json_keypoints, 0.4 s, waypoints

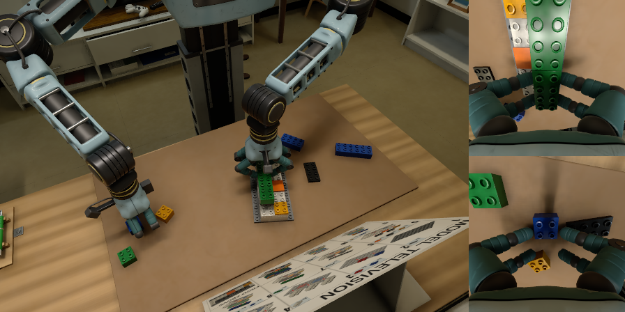R 430 -384 18, 0 0 -100, -98 -18 0, 33, tips 19 -25 110, 19 24 109, -19 24 109, -19 -24 109. L 451 -69 60, 1 1 -100, -35 -94 -1, 24, tips 19 20 107, 19 -21 107, -19 -21 107, -19 20 106. Base. Camera 879 -295 682, -62 22 -75, 39 92 -5
{"right": {"points": [430.2, -383.6, 138.3, 456.3, -379.0, 18.3, 404.5, -388.5, 18.2], "thumb": [18.5, -24.7, 109.6], "index": [18.6, 24.2, 109.4], "middle": [-18.6, 24.3, 109.2], "ring": [-18.6, -24.5, 109.4]}, "left": {"points": [450.0, -70.2, 179.6, 443.0, -89.6, 59.3, 458.4, -47.9, 59.9], "thumb": [18.6, 20.1, 107.1], "index": [18.6, -20.5, 106.8], "middle": [-18.6, -20.7, 106.6], "ring": [-18.6, 19.7, 106.3]}, "base": [0.0, 0.0, 0.000]}

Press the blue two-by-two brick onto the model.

{"right": {"points": [432.5, -384.5, 136.1, 458.3, -379.8, 16.1, 406.6, -389.4, 16.1], "thumb": [18.5, -24.4, 109.8], "index": [18.6, 24.8, 109.6], "middle": [-18.6, 24.6, 109.3], "ring": [-18.6, -24.7, 109.5]}, "left": {"points": [452.4, -71.0, 177.9, 446.7, -82.6, 57.7, 457.1, -54.6, 58.2], "thumb": [18.7, 7.2, 97.2], "index": [18.6, -0.5, 92.2], "middle": [-18.6, -0.2, 90.6], "ring": [-18.6, 0.0, 91.9]}, "base": [0.0, -0.1, 0.000]}
